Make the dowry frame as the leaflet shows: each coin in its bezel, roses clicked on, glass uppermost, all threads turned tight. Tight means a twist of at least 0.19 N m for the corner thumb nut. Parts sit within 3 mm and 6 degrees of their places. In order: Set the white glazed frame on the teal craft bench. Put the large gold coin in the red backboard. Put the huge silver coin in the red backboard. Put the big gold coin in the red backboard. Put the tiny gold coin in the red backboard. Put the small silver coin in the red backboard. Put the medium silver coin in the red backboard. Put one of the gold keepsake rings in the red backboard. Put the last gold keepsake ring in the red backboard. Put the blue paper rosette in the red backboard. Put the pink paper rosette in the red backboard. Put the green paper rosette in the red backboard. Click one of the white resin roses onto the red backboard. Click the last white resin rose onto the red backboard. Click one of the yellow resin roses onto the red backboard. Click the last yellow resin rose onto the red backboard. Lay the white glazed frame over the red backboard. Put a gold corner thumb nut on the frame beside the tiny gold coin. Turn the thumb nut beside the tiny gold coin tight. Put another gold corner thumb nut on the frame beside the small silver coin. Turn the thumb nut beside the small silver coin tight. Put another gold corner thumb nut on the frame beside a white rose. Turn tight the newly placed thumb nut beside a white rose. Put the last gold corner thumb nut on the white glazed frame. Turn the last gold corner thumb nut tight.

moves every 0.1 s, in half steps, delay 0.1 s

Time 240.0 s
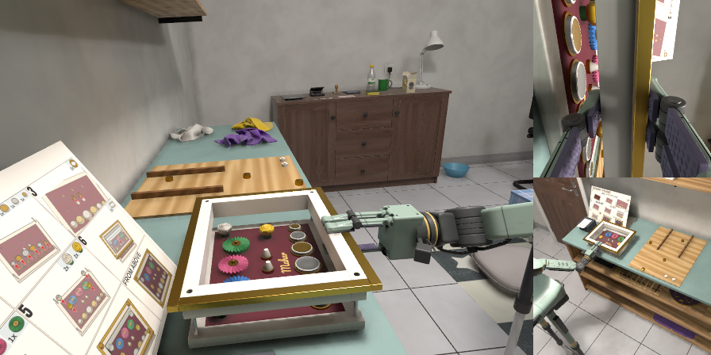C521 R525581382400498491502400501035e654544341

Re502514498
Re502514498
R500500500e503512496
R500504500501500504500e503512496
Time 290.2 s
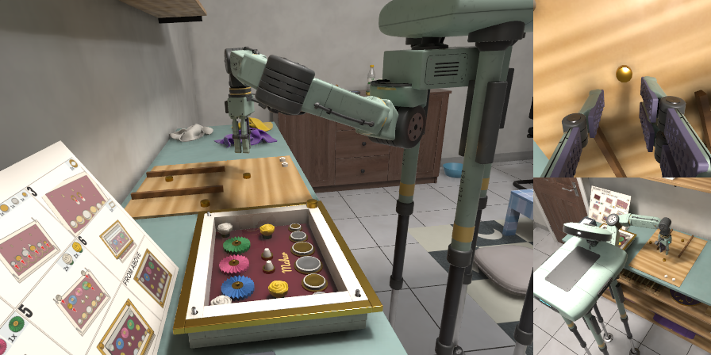C521 R478570504500600500472500404035e507519419

R499556496500502500500
R499568496
R501566496e496528491
R500556498502500500500e498522491
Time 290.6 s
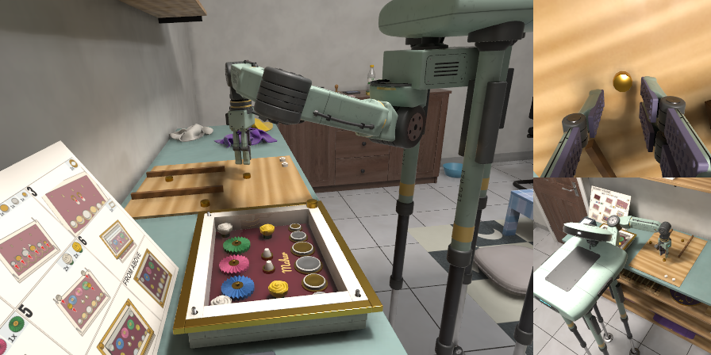C521 R478581503500600499471500404035e506525418

R500542498e496518497
R500528500e498510498
R500514500e498508502
Re500502500
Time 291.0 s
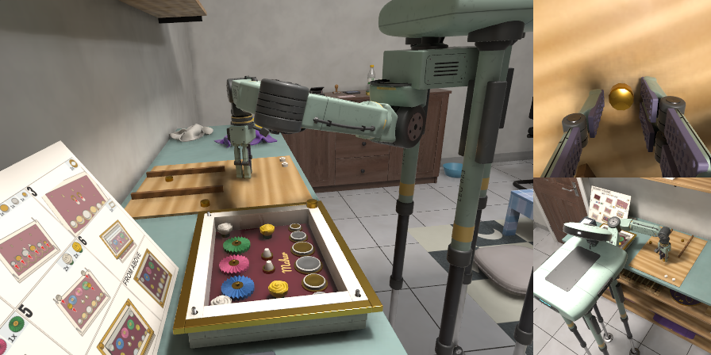C521 R478591503500600500471500404035e505529417

hold
R500500500500500500465
hold
hold
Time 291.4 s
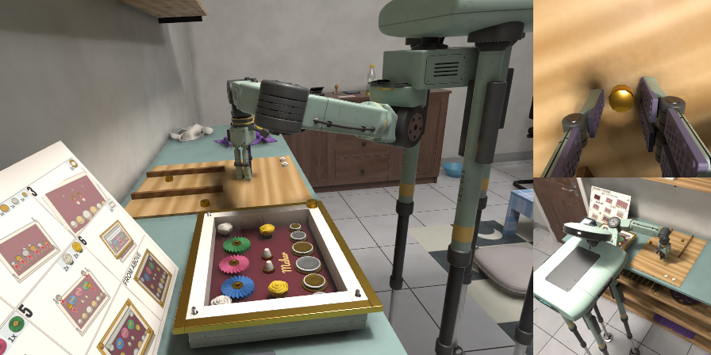C521 R478591503500600500471500404034e505529416

hold
hold
hold
hold
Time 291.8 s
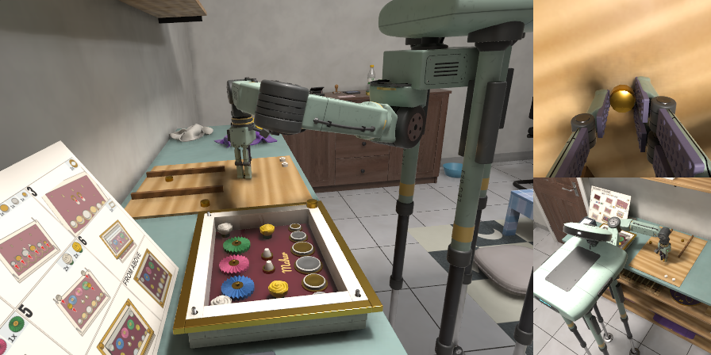C521 R478591503500600500471500404023e505529416

hold
hold
hold
R500486500
R500470498
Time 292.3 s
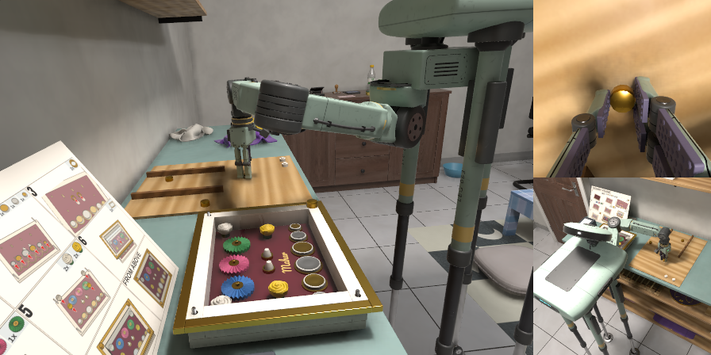C521 R478591503500600500471500404023e505529416

R501444496
R504424489
R511420465500498500500e531462476
R520430439500496500500e548468455
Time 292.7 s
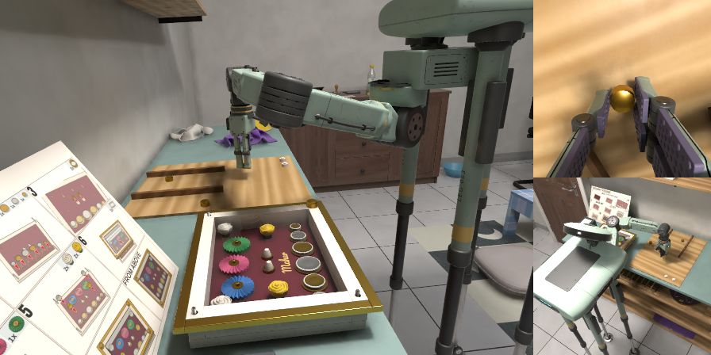C521 R479580502500600500471500404023e507525416

R527458418498486498500e560486437
R529482406498474498500e571494429
R528496414498468498500
R526500422500464500500
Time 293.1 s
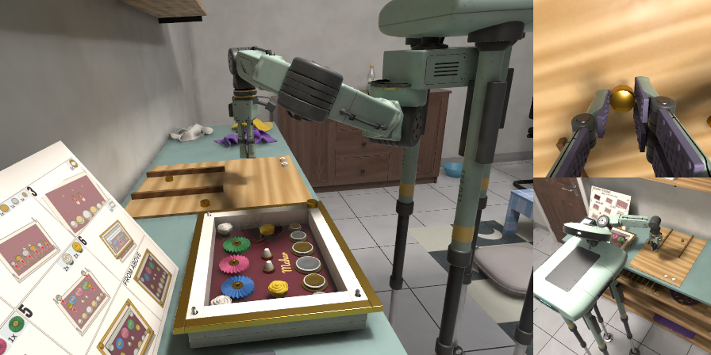C521 R484570486500600501481500402023e520520403

R522502431500462500500
R521502435498462498500
R521500437498464498500e562494466
R521500437500464500500e568494467
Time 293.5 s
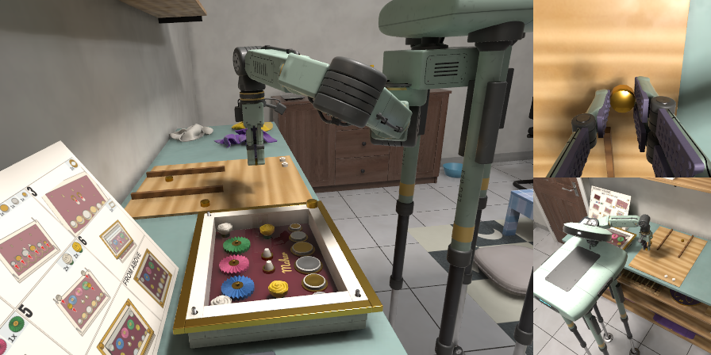C521 R489570470500600500509501400023e534521392

R521498435500462500500e569496469
R521500435498462498500e567500471
R519500435498462498500e566500477
R520500439500464500500e565502480
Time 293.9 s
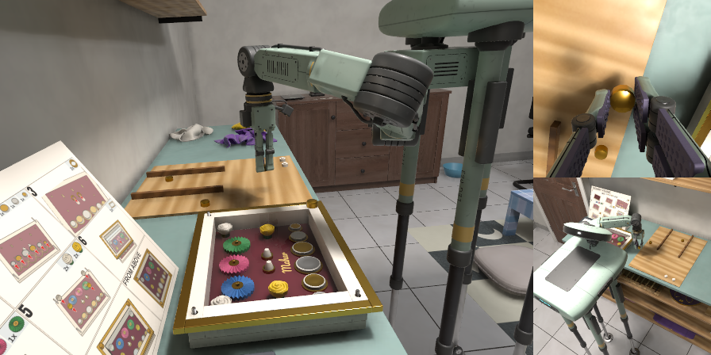C521 R493570456500600500536500407023e549521385

R521500437500464500500e569500481
R521500435500464500500
R521500437498464500500
R521500437498462500500
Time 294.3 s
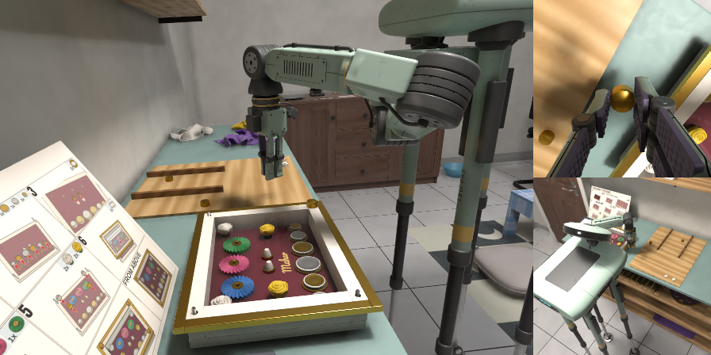C521 R498570442500600501560501420023e564521381

R519500436498462500500
R519500436500464500500
R521500437500464500500e561498502
R521498435500464500500e560494506
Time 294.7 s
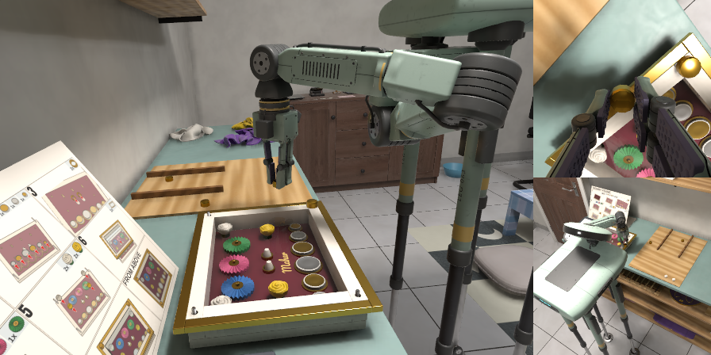C521 R502570428500600500580500440023e578523379

R521498437498464500500
R521500437498462498500
R521500435500462498500
R521500435500464500500
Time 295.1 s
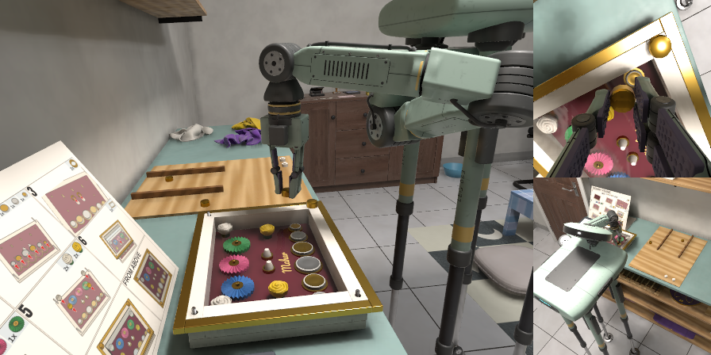C521 R507570414500600500594500465023e590522380

R521500437498464500500
R520500439498462500500e536492511
R519500435500462500500e536492511
R521500435500464500500
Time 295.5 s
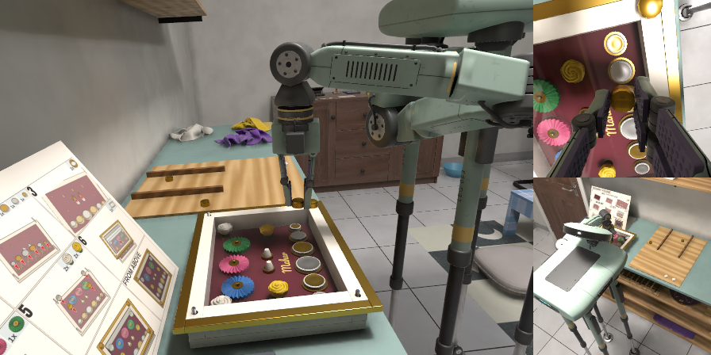C521 R511570400500600500600500492023e599522382

R521500437498464500500
R521500437498462500500
R519500436498462500500
R521500435500462500500e520494510
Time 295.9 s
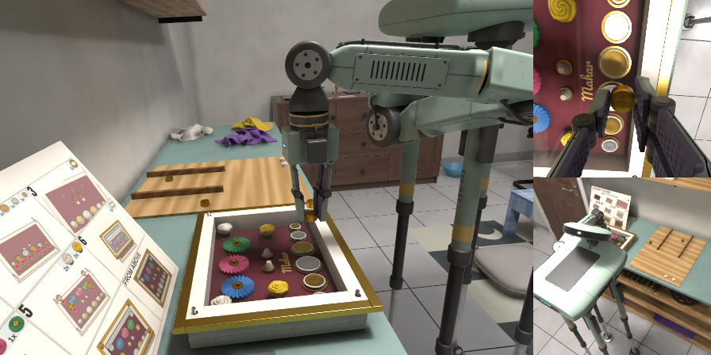C521 R516570386500600500598500520023e605522384

R521498437500464500500e516492509
R521498437498464500500e513494507
R523500427498462500500e511496506
R526502420500464500500e509500504
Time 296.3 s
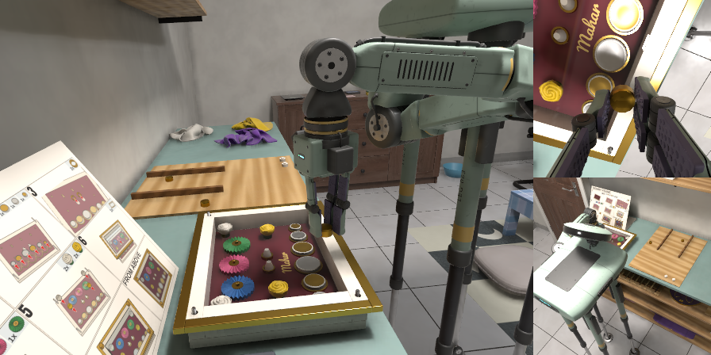C521 R520570372500600500588500547023e609521385

R528500414500472500500e506504501
R528502414498480500500e500506498
R523508425498488500500e499510496
R518514440e497514493
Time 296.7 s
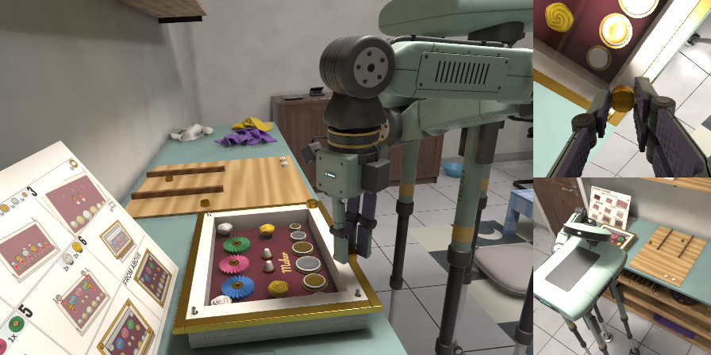C521 R526570354500600501576499565023e610522386

R511518465e499510496
R505518487
R500510498
hold
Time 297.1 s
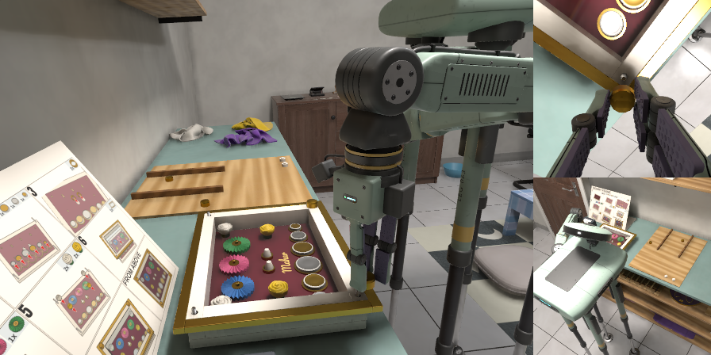C521 R529574345500600501575499567023e609524385

hold
hold
R500500500
hold
hold
R502500500
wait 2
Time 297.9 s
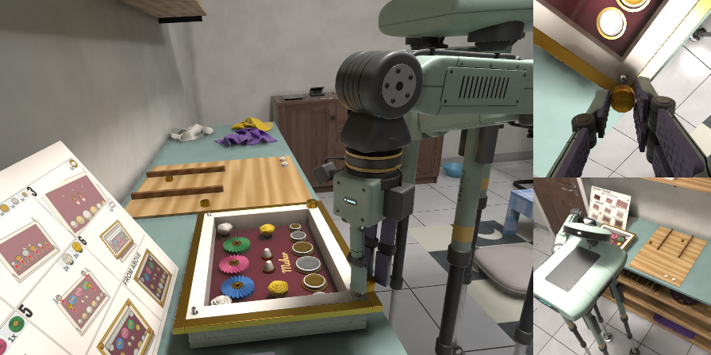C521 R529574345500600500575500566023e610525385

hold
R498500502
R495502505
R492504509
R494504509
R495504507
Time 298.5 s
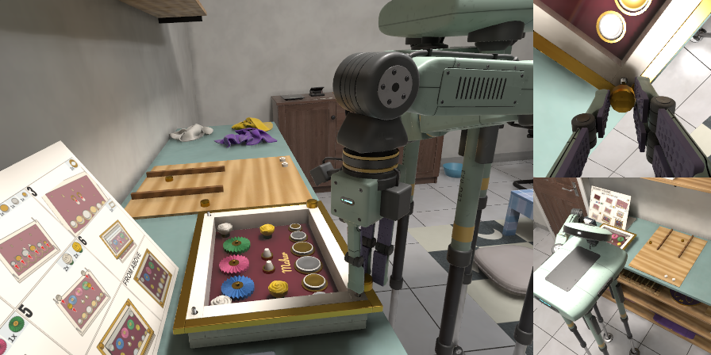C521 R528575346500600500575500566023e609525384

R495504507
R495508507
R497510504
R500510500
